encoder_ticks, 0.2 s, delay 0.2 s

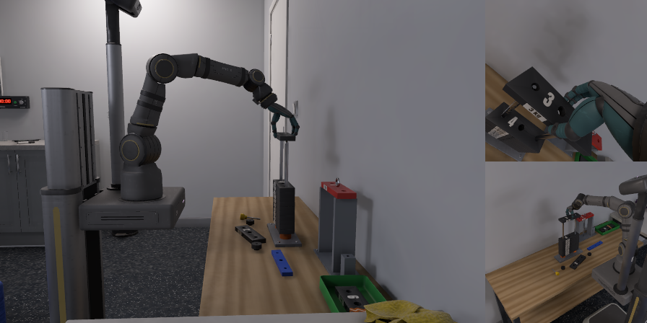R joints 22 10 43 93 -29 47 35, 535 107 367, 1 -2 -100, 100 -6 1, 43, tips 15 12 104, 20 66 105, 5 69 106. Torso joints 528. Base. Camera 351 -1188 438, 3 99 -13, 100 -3 0
2299,2167,2533,3111,1714,2579,2450,43,15,12,104,20,66,105,5,69,106,528,0,0,2048

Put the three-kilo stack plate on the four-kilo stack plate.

2295,2168,2529,3127,1705,2564,2462,28,18,55,87,18,43,99,5,44,97,528,0,0,2048
